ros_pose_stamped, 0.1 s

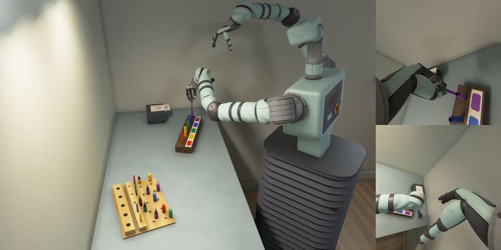R 490 20 496, 0 0 -100, 100 0 0, 81, tips 13 -10 103, 18 89 104, 3 90 105. L 668 36 168, 0 0 -100, -99 14 0, 0, tips 13 -31 105, 20 -43 106, 6 -44 106. Base. Camera -313 1270 934, 55 -66 -51, -78 -63 -2
right_pose: {position: {x: 0.4900, y: 0.0198, z: 0.4958}, orientation: {x: 0.707, y: 0.707, z: 0.001, w: 0.001}}
right_gripper: {position: 0.0806}
right_thumb: {thumb_x: 0.0126, thumb_y: -0.0103, thumb_z: 0.1033}
right_index: {index_x: 0.0178, index_y: 0.0890, index_z: 0.1043}
right_middle: {middle_x: 0.0034, middle_y: 0.0896, middle_z: 0.1053}
left_pose: {position: {x: 0.6678, y: 0.0363, z: 0.1683}, orientation: {x: -0.655, y: 0.756, z: 0.001, w: 0.001}}
left_gripper: {position: 0.0000}
left_thumb: {thumb_x: 0.0133, thumb_y: -0.0314, thumb_z: 0.1046}
left_index: {index_x: 0.0204, index_y: -0.0427, index_z: 0.1055}
left_middle: {middle_x: 0.0059, middle_y: -0.0437, middle_z: 0.1055}
base: {forward: 0.0000, left: 0.0000, turn_left: 0.000}

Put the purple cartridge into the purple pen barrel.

right_pose: {position: {x: 0.4899, y: 0.0198, z: 0.4958}, orientation: {x: 0.707, y: 0.707, z: 0.001, w: 0.001}}
left_pose: {position: {x: 0.6671, y: 0.0359, z: 0.1595}, orientation: {x: -0.655, y: 0.756, z: 0.001, w: 0.001}}
left_thumb: {thumb_x: 0.0132, thumb_y: -0.0351, thumb_z: 0.1037}
left_index: {index_x: 0.0200, index_y: -0.0417, index_z: 0.1049}
left_middle: {middle_x: 0.0054, middle_y: -0.0413, middle_z: 0.1045}
